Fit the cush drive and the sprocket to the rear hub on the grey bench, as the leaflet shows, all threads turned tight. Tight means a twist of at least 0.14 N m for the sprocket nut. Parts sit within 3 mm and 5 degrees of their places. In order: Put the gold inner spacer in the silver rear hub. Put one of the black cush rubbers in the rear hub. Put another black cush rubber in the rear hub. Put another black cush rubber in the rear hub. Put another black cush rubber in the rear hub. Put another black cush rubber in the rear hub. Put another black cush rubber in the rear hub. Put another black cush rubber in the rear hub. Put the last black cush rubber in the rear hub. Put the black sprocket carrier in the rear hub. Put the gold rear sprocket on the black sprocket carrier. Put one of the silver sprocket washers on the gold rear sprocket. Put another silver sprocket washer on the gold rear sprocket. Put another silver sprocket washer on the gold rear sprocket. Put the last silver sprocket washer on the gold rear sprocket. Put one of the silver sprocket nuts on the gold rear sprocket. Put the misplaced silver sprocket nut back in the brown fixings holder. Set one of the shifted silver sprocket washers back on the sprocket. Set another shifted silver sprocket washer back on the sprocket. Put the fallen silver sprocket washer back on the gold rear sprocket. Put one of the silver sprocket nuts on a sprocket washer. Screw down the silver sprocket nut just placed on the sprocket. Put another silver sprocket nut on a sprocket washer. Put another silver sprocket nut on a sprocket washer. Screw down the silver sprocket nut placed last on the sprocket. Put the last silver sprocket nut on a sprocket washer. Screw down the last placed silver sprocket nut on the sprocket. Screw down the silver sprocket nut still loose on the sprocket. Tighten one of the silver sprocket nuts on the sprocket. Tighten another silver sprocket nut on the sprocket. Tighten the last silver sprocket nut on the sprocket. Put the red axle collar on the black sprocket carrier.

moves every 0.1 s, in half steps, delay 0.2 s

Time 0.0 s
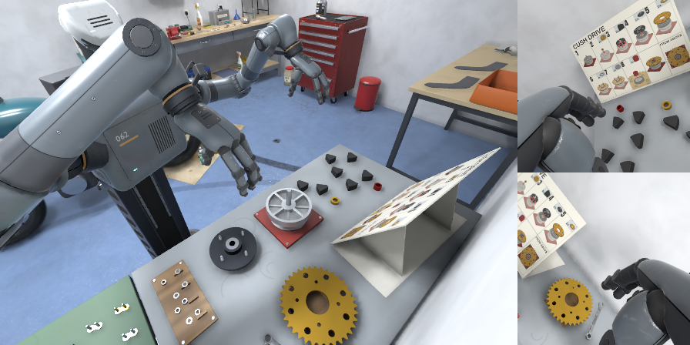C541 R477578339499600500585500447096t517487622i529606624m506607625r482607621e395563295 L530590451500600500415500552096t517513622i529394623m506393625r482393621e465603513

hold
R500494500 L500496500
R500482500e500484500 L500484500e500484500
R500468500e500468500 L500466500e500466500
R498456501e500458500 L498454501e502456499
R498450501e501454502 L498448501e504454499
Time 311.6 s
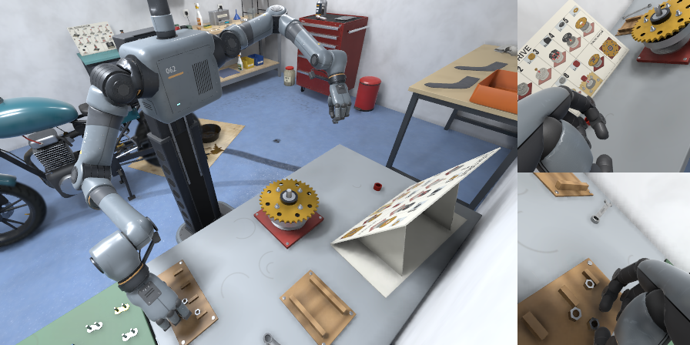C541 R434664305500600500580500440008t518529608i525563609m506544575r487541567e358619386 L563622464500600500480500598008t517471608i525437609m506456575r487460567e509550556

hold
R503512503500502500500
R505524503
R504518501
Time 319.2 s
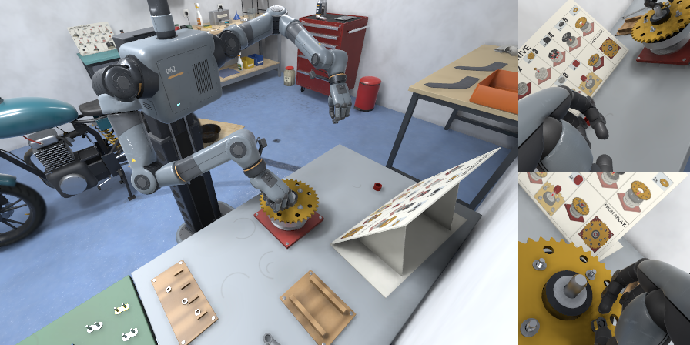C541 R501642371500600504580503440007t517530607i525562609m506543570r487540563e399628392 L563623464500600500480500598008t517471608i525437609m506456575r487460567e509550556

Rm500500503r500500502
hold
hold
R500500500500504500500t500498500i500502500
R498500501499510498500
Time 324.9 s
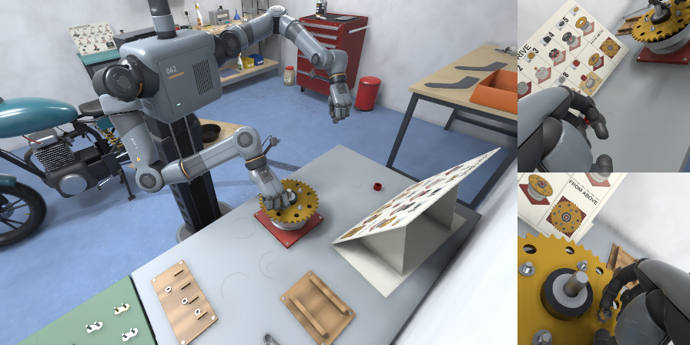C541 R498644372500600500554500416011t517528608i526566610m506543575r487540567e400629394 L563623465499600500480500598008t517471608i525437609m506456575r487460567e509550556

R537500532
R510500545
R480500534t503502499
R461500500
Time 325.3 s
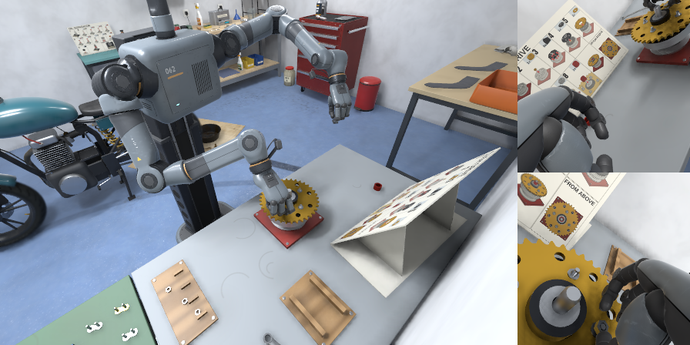C541 R503644370500600500554501416011t515526608i526564609m506543575r487540567e405627393 L563622464500600500480500598008t517471608i525437609m506456575r487460567e509550556

R463500468
R490502455t499500500
R520500468
R537498500
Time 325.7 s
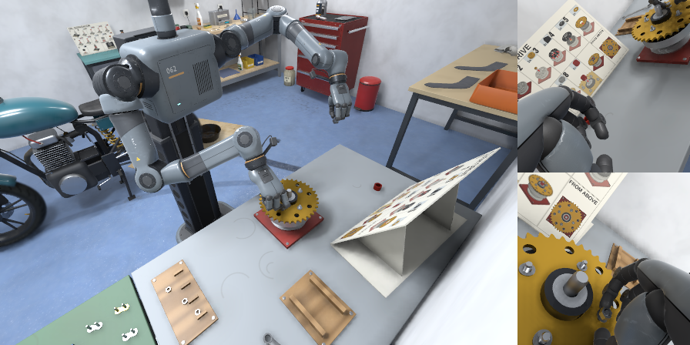C541 R498644372500600500554500416011t518528607i526567610m506543575r487540567e400629394 L563623465499600500480500598008t517471608i525437609m506456575r487460567e509550556

R535500532
R510500545t502501500
R482500534t503501500e481508507
R463500500
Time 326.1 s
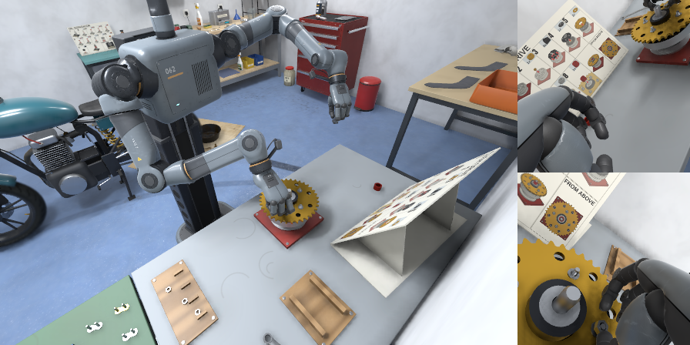C541 R503644370500600500554501416011t515527608i526564609m506543575r487540567e405627393 L563622464500600500480500598008t517471608i525437609m506456575r487460567e509550556

R463500468
R488500456
R518500468
R539500500
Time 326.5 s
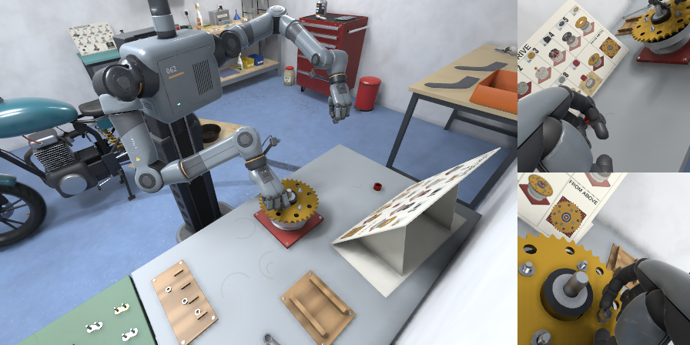C541 R497644371500600500554500416010t517528608i526565609m506543575r487540567e400628393 L563623464499600500480500598008t517471608i525437609m506456575r487460567e509550556

R537500530
R509500543
R480500534t502502499
R461500500
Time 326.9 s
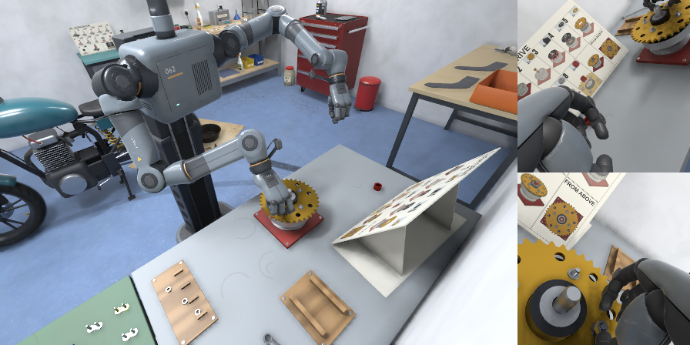C541 R503644370500600500554501416011t515526608i526564609m506543575r487540567e405627393 L563622464500600500480500598008t517471608i525437609m506456575r487460567e509550556

R463500468
R488502456e492494479
R520500468
R539498500
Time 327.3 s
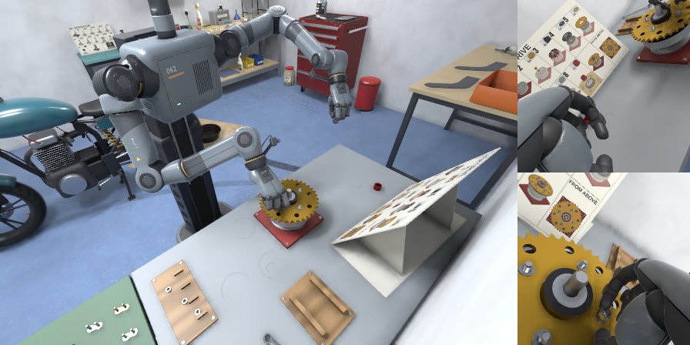C541 R498644372500600500554500416011t517528607i526567610m506543575r487540567e400629394 L563623465499600500480500598008t517471608i525437609m506456575r487460567e509550556

R537500532
R510500545
R480500534
R460500498
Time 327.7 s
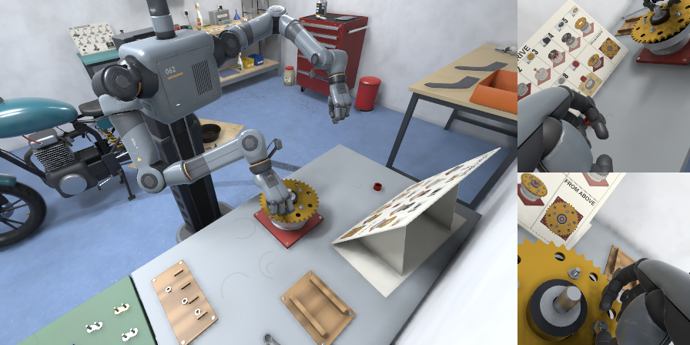C541 R503644370500600500554501416011t515527608i526564609m506543575r487540567e405627393 L563622464500600500480500598008t517471608i525437609m506456575r487460567e509550556

R463500468
R488500456
R520500468
R539500500
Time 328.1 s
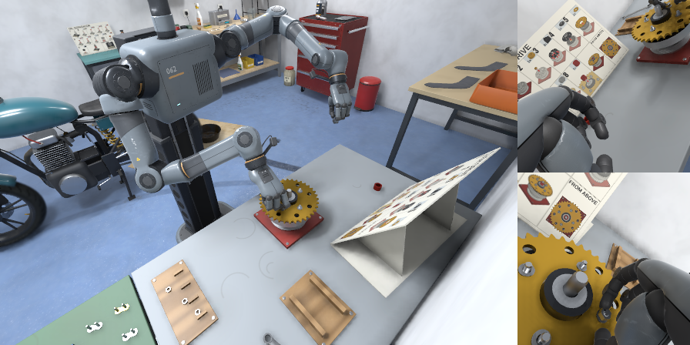C541 R498644372500600500554500416010t517528607i526566610m506543575r487540567e400629394 L563623465499600500480500598008t517471608i525437609m506456575r487460567e509550556

R536500528e530492503
R509500525
R483500507
R479502499
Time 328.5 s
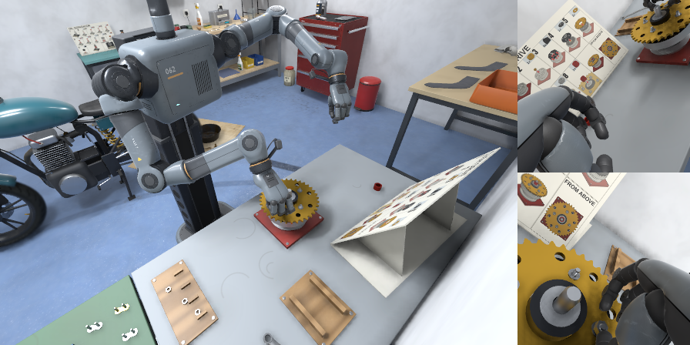C541 R503644370500600500554501416011t515527608i526564609m506543575r487540567e405627393 L563622464500600500480500598008t517471608i525437609m506456575r487460567e509550556

hold
hold
hold
hold
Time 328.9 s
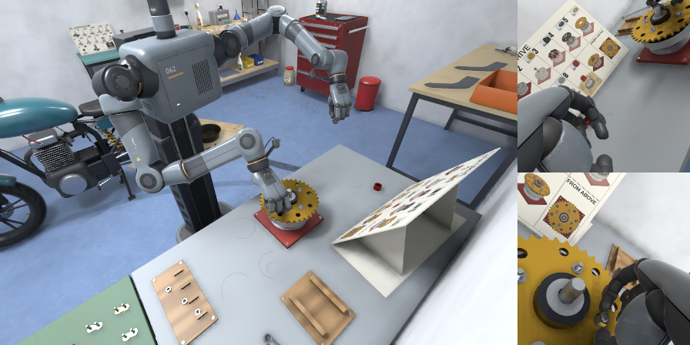C541 R500644371500600500554500416009t517528607i526564609m506543575r487540567e402628393 L563622464500600500480500598008t517471608i525437609m506456575r487460567e509550556

R501500502
R502500514
R500500525
R485498504
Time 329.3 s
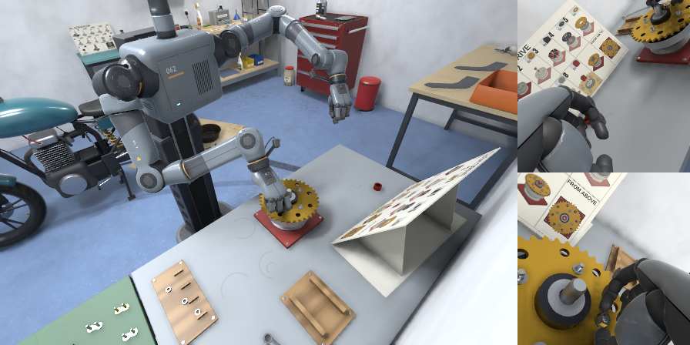C541 R501644371500600500554500416009t517528607i526564609m506543575r487540567e403628393 L563623464500600500480500598008t517471608i525437609m506456575r487460567e509550556

R472500474
R489500457
R515500463
R536500495
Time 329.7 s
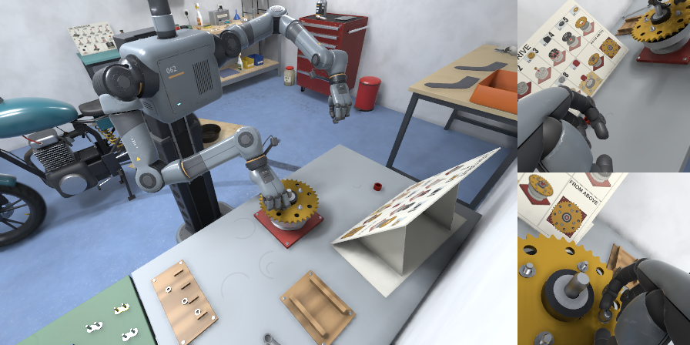C541 R498644371499600500554500416010t517528607i526565609m506543575r487540567e400628393 L563623465499600500480500598008t517471608i525437609m506456575r487460567e509550556

R538500527
R514500544
R485502537t504502500e484508508
R466502505
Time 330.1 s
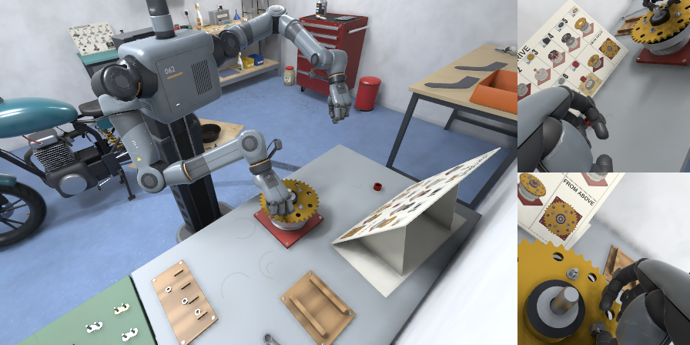C541 R503644370500600500554501416011t514526608i526564609m506543575r487540567e405627393 L562622464500600500480500598008t517471608i525437609m506456575r487460567e509550556

R461500471t500500501
R485500458t499500500
R516500465
R539498498
